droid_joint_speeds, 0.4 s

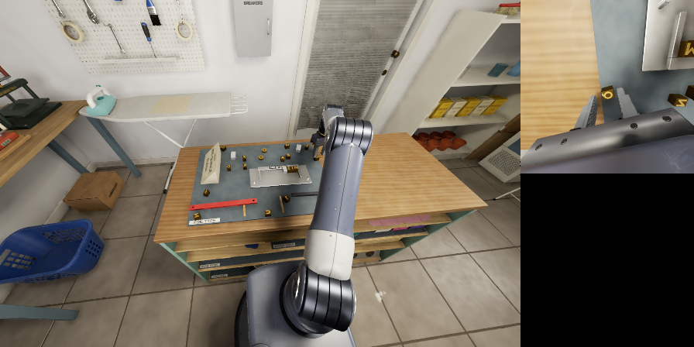R joints 21 62 42 0 77 146, 644 -226 55, 0 0 -100, -21 98 0, 38. Torso joints 512. Base. Head -6 49. Camera 20 144 655, 66 -7 -75, -11 -99 0

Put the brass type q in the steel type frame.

[0.00, 0.04, 0.01, 0.00, -0.05, 0.00, 0.66, 0.000, 0.000, 0.000, 0.000, 0.00, 0.00]
